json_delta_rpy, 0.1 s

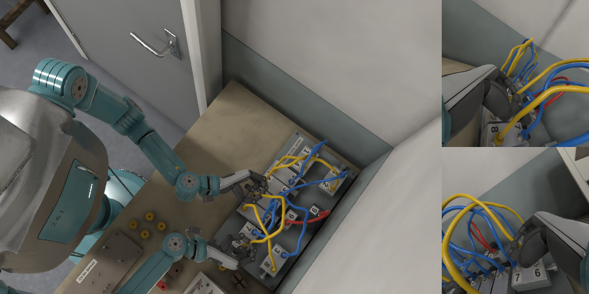R 588 82 116, 56 77 -30, 81 -59 0, 0, tips 18 39 106, 19 55 108, 6 45 63. L 577 211 120, 92 -24 -31, -25 -97 0, 0, tips 18 -40 106, 19 -56 108, 6 -45 63. Base. Camera 544 -9 1406, -10 24 -97, 94 35 -1

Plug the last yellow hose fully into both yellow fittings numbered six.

{"right": {"position": {"x": -0.8, "y": 0.0, "z": -1.6}}, "left": {"position": {"x": 0.2, "y": -0.6, "z": -1.3}}}
